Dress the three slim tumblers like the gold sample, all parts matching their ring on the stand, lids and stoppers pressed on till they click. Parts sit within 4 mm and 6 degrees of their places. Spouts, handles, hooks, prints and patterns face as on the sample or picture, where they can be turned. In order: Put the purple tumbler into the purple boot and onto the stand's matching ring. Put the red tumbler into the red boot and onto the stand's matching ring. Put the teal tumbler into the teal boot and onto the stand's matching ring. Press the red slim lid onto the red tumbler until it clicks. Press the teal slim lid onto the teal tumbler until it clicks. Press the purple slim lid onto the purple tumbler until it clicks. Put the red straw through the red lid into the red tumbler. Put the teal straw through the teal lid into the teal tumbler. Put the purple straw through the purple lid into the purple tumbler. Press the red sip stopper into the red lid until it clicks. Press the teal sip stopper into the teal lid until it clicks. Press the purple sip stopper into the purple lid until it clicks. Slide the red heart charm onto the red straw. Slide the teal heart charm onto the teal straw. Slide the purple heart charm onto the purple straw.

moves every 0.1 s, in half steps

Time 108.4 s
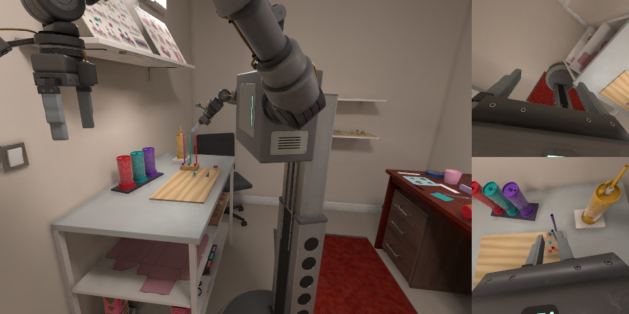C517 R433568620433574498497500600025e541525616 L426523360500600500479500598110e488449348

hold
hold
hold
L503502501
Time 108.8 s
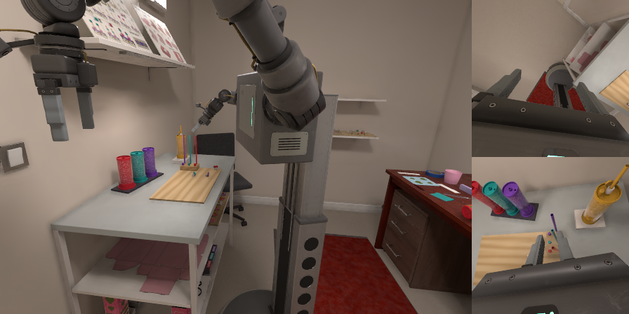C517 R433568619433574498497500600025e540525617 L426523360500600500479500598110e488449348

hold
R501502502
hold
R501502502
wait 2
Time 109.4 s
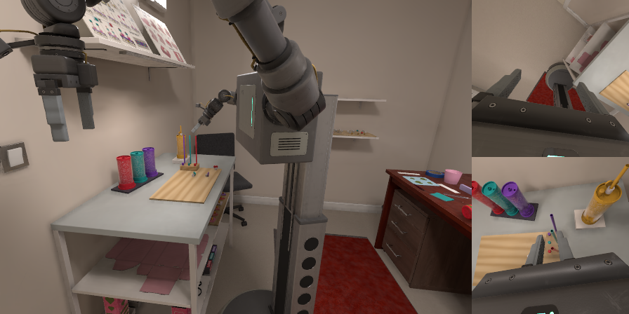C517 R433569620433574498497500600025e540525617 L426523360500600500479500598110e488449348

hold
hold
R502526499
R502554499
R504582498
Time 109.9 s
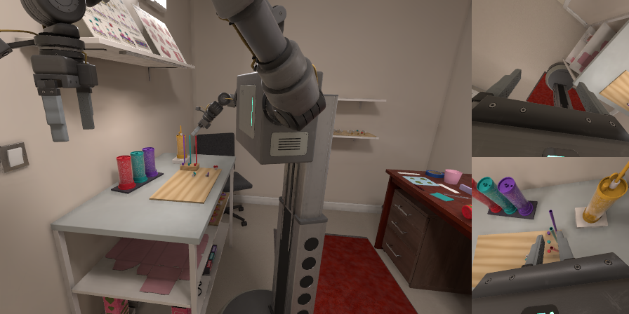C517 R433575620433574498497500600025e541526616 L426523360500600500479500598110e488449348

R504592498e503540490
R504578498
R502552499
R504524498
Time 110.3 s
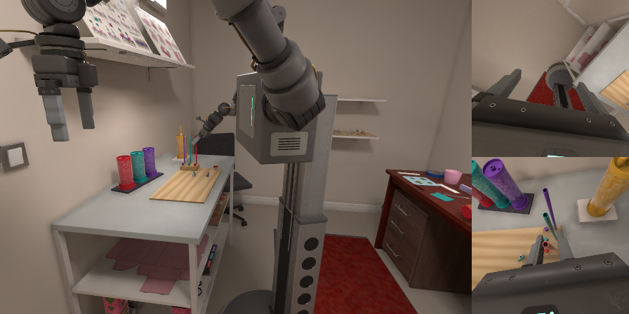C517 R433589619433574498497500600025e541533615 L426523360500600500479500598110e488449348

R504508498
hold
R502498499500500500497
hold
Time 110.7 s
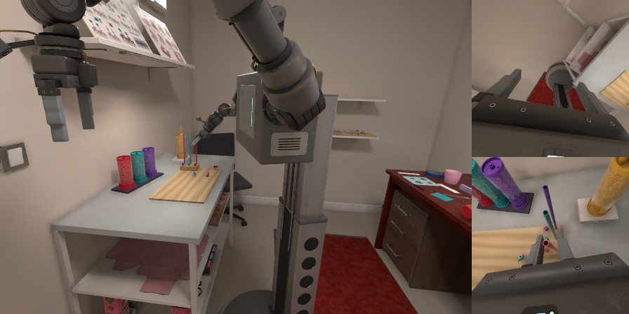C517 R433589619433574498497500600025e541533614 L426523360500600500479500598110e488449348

hold
R503500501500500500497
hold
R502500499500500500497
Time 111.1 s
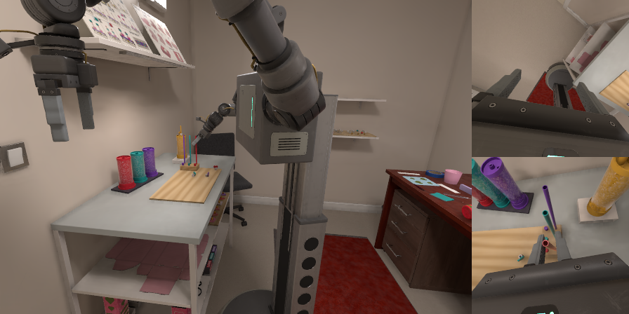C517 R433589619433574498497500600017e541533615 L426523360500600500479500598110e488449348

hold
R500500500500500500497
hold
R503500501500500500497
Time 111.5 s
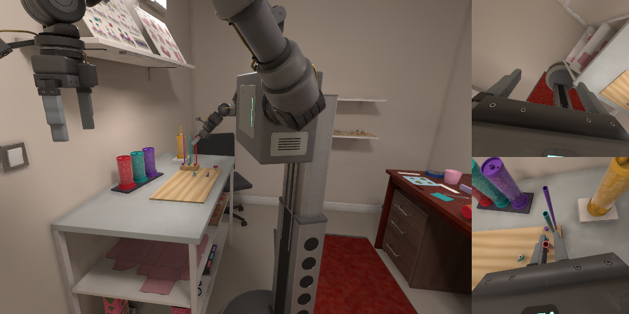C517 R433589619433575498497500600011e541533615 L426523360500600500479500598110e488449348

hold
R504500500500500500497
hold
R502500499500500500497
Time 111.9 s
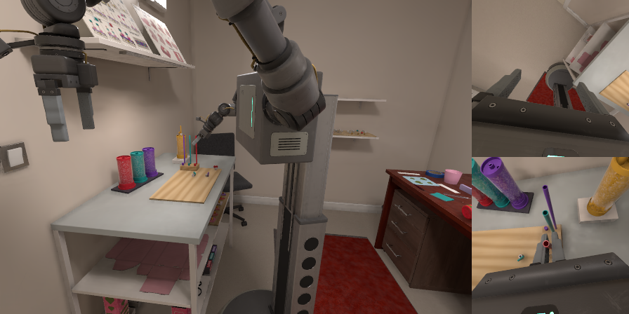C517 R433589619433575498497500600007e541533615 L426523360500600500479500598110e488449348

hold
hold
hold
hold
R503472501
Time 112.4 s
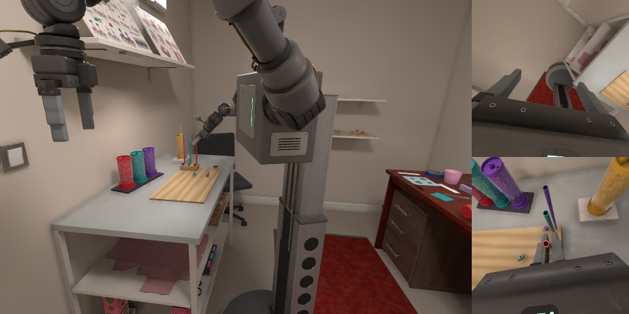C517 R433589619434575498497500600007e541533615 L426523360500600500479500598110e488449348

R503440501
R500402500e496464510
R500384496e486460512
R497386486500498500500
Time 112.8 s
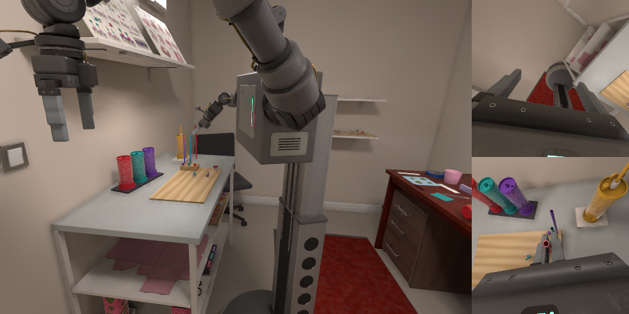C517 R433570619433574498497500600007e541527616 L426523360500600500479500598110e488449348

R491408473500496500500
R482450456500494500500
R471484439500492500500
R453508428500490500500
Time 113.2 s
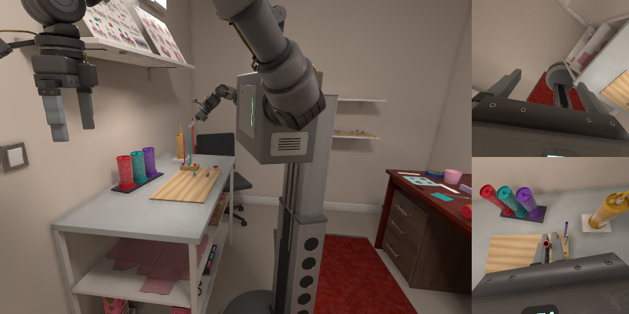C517 R428561609434575495492500600007e536521619 L426523360500600500479500598110e488449348

R434516423501490502500e424494516
R417528428500488500500e410492517
R408534440500488500500e399488513
R416534459500490500500
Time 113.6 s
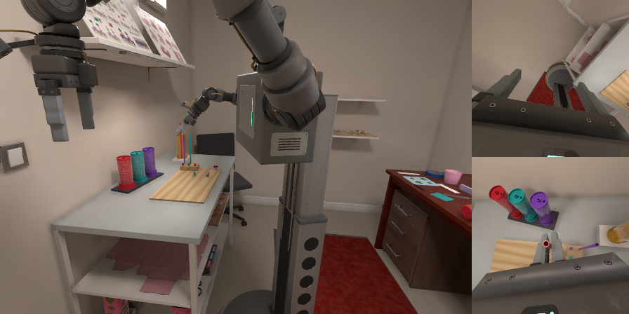C517 R412566596434575490485500599007e519519621 L426523360500600500479500598110e488449348

R429528475500492500500
R449520486
R467512494499496503500
R487504499
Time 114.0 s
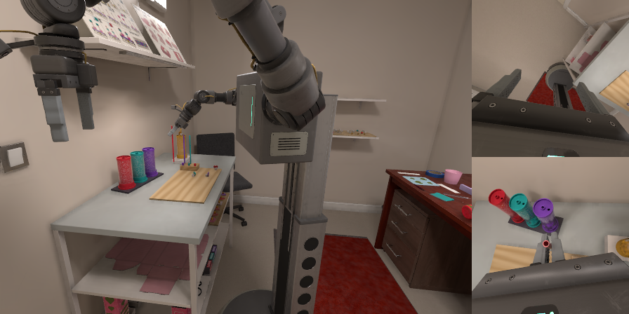C517 R402570594434574488481500598007e507516622 L426523360500600500479500598110e488449348

hold
hold
R502500499
R502500499
hold
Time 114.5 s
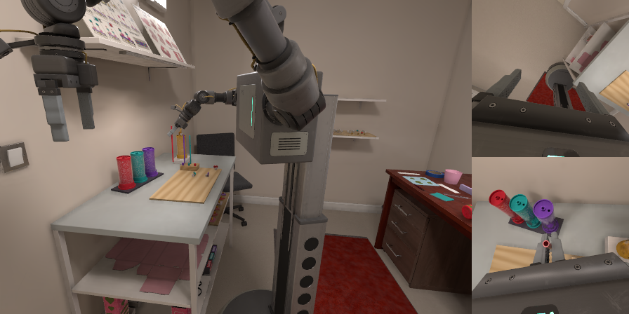C517 R402570593434574488481500598007e507516622 L426523360500600500479500598110e488449348

B499500500
B490500500
B475500501
R510498503500500500500 B460500503
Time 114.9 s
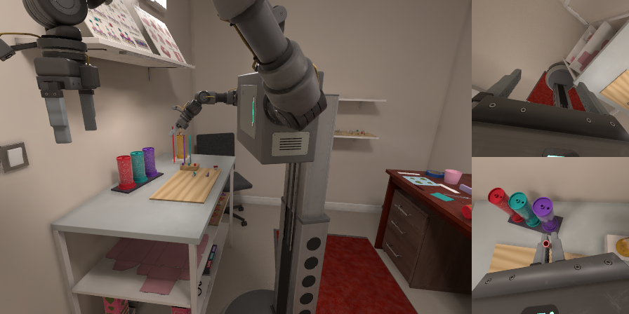C517 R405571594435575488481500598007e512516623 L428524361501600500479500598110e493449349

R517492504 B452500505
B450500505
B457500504
B473500503
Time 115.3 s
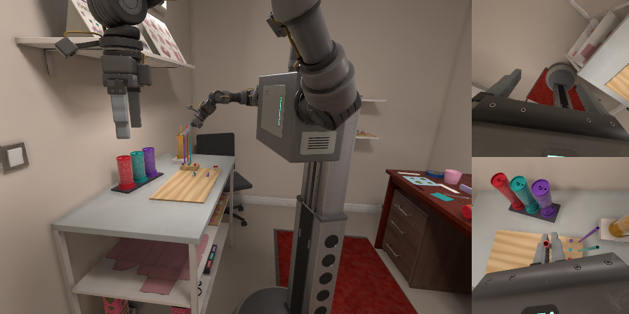C517 R426569598434574487481500598007e529516626 L452522365499600499478500598110e513449353

hold
hold
hold
hold
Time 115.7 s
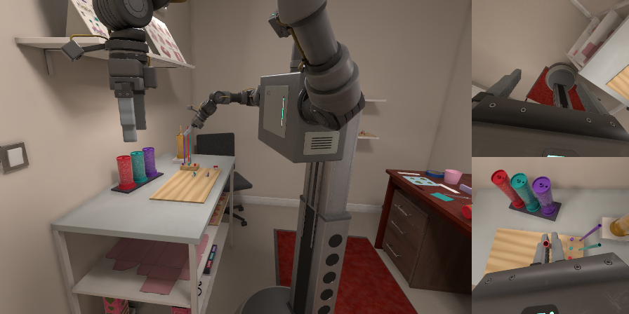C517 R424571597435575487480500598007e530516627 L452524364500600500478500598110e516449353

hold
hold
hold
hold
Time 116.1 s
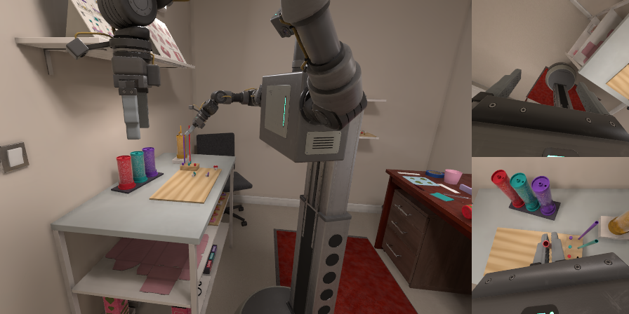C517 R427570598434574487480500598007e531516627 L454522365500600500478500598110e515449353

hold
hold
hold
R501482491
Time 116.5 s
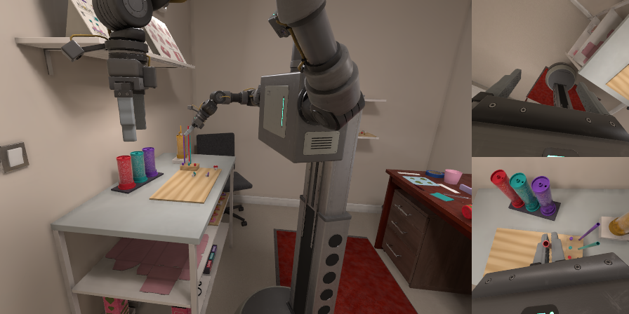C517 R426570597434574487480500598007e531516627 L453523364500600500478500598110e515449353

R489468479500498500500
R470458458500494500500
R459458441500492500500
R447460422500492500500
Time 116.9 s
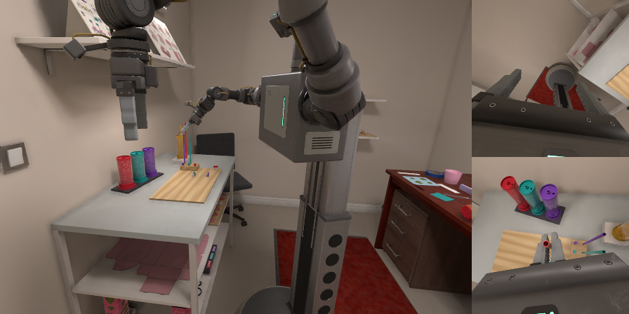C517 R421563591435574485477500597007e523513626 L453523365500600500478500598110e515449353

R437462409500490500500
R427466400500488500500
R418466395500488500500
R413468399500488500500
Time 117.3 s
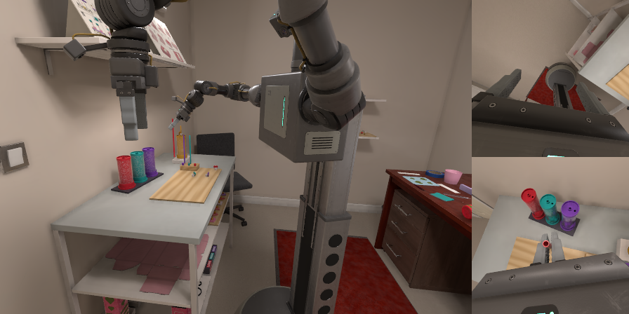C517 R407556572436574480470500595007e502507620 L453523365500600500478500598110e515449353

R407466404500486500500e384460439
R402466415500486500500e393460434
R396462420501486502500e395458424
R390464426499488503500
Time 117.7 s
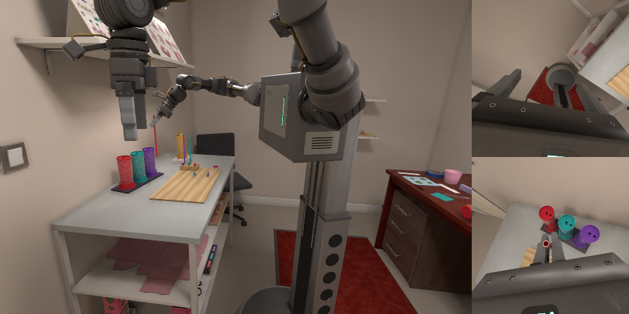C517 R387550554439575474461500592007e481499608 L453523364500600500478500598110e515449353

R388464433499488503500
R389470440500488500500
R394480448500488500500
R414490460501492502500
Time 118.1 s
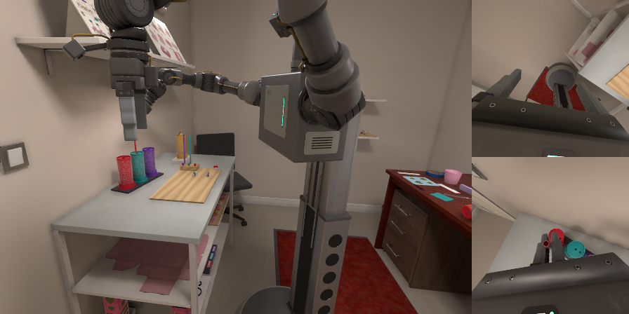C517 R365544541441575469454500589007e463494589 L453523364500600500478500598110e515449353

R437498472501494502500
R461504484
R477510492
R493508499499500503500
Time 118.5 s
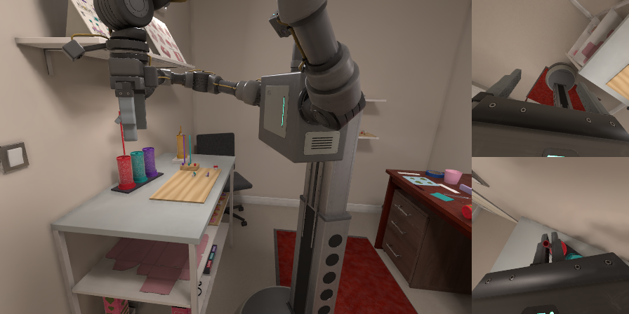C517 R355544537442575467451500587007e456494578 L453523364500600500478500598110e515449353

hold
R503500503
hold
hold
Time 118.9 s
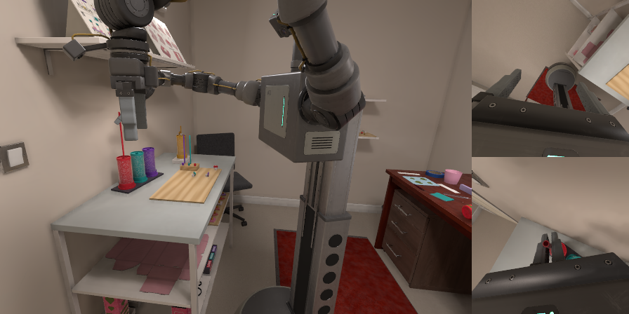C517 R355545537441574467451500587007e456495578 L453523364500600500478500598110e515449353

hold
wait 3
R502500499
R500504500
R499506498
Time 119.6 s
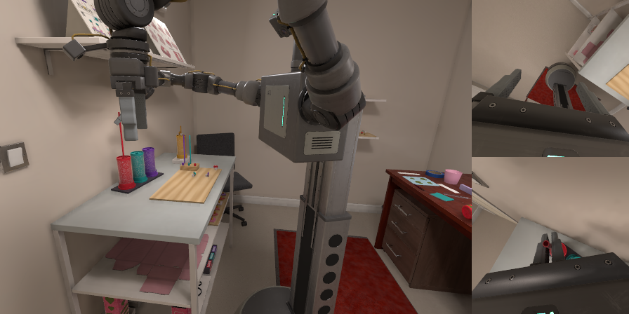C517 R355546537441574467451500587007e456495578 L453523364500600500478500598110e515449353

R500508500
R502506499
R503504501e498496496
R504504500
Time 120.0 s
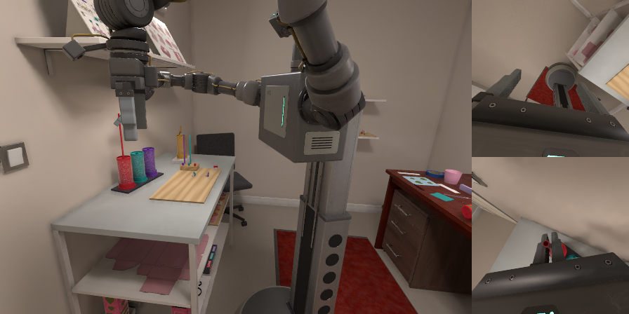C517 R354547537441574467451500587007e455496578 L453523364500600500478500598110e515449353

R504506500
R503508501
R502508499
hold
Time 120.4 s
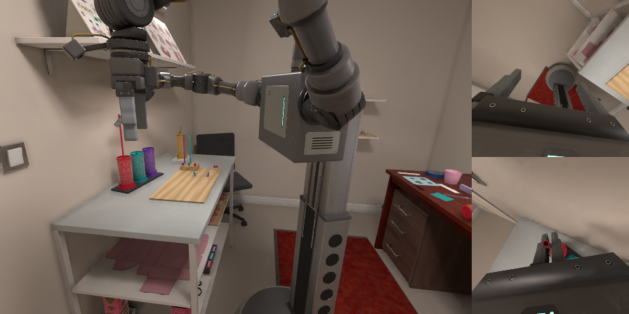C517 R355548537441574467451500587007e455496578 L453523364500600500478500598110e515449353

hold
hold
R500526500
R497554499
R497588499
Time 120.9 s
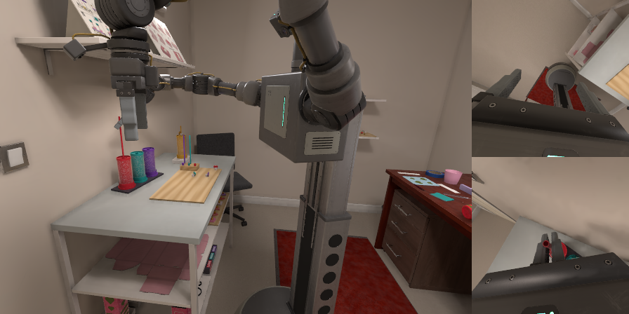C517 R354552537441574467451500587007e455498578 L453523364500600500478500598110e515449353

R496608500
R498622501
R498620501e494560490
R500604500e493550488
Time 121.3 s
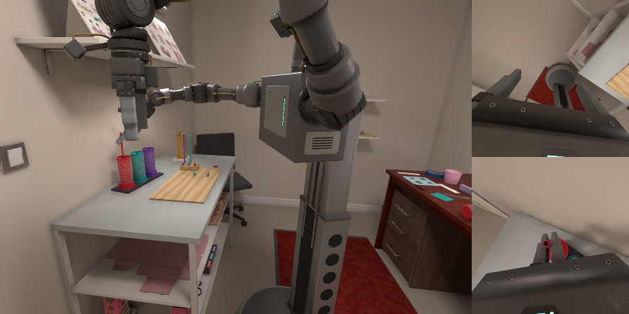C517 R354572536442574467451500587007e454509577 L453523364500600500478500598110e515449353

R500584500e492546486
R500560500
R502540499
R500520500
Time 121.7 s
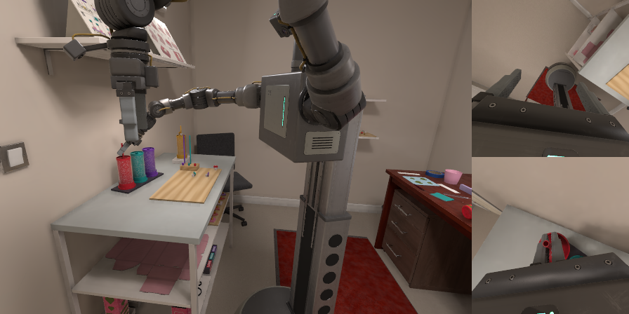C517 R354585536442574467451500587007e453516576 L453523364500600500478500598110e515449353

hold
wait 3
R500506500500500500517
hold
hold
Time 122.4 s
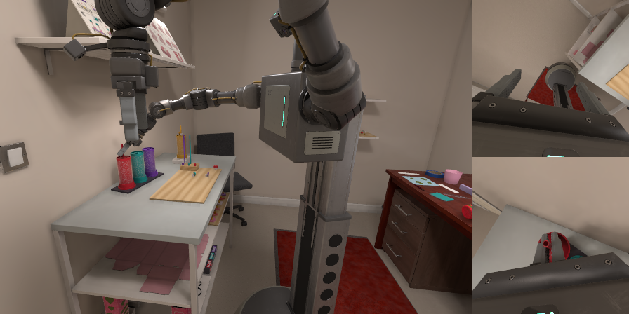C517 R354585537441574467451500587007e453516576 L453523364500600500478500598110e515449353

hold
hold
hold
R499504498
hold
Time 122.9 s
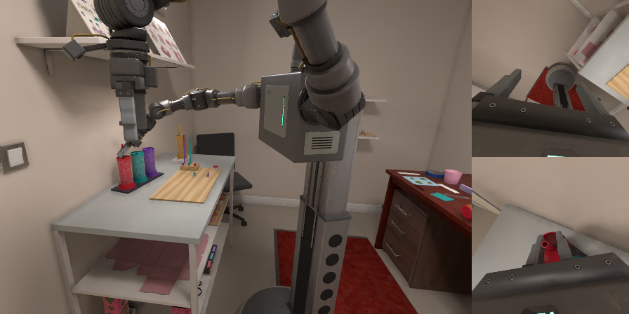C517 R354586536442574467451500587024e453517576 L453523364500600500478500598110e515449353

hold
hold
hold
hold
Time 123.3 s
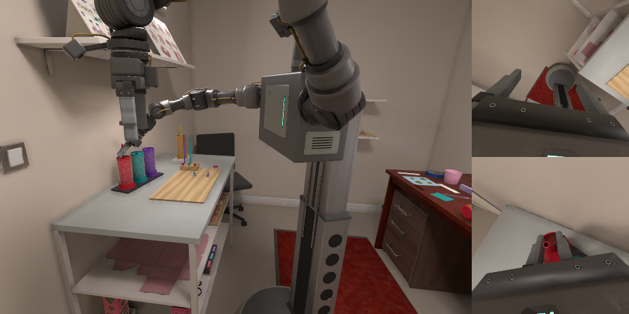C517 R354586536442574467451500587024e453516576 L453523364500600500478500598110e515449353

hold
hold
R503472501
R503444501500502500500
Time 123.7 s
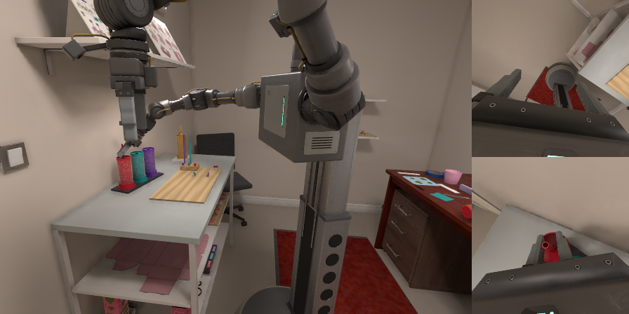C517 R354585536442574467451500587024e453516576 L453523364500600500478500598110e515449353

R505404502500506500500
R515390505502510499500
R527390513500512500500
R543412519500514500500e528452542
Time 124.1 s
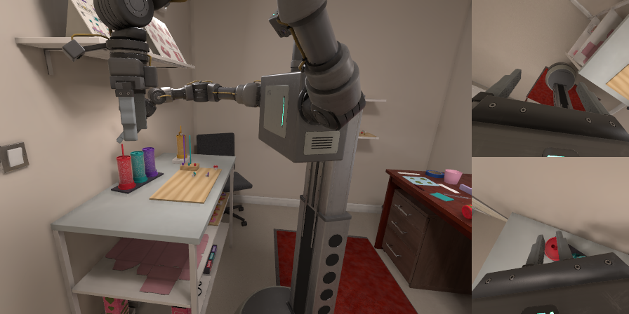C517 R356565537440574471456500590024e456506581 L453523364500600500478500598110e515449353

R562440531500516500500e541466559
R580464536500518500500e551476568
R601484545499516498500
R612494551499516498500
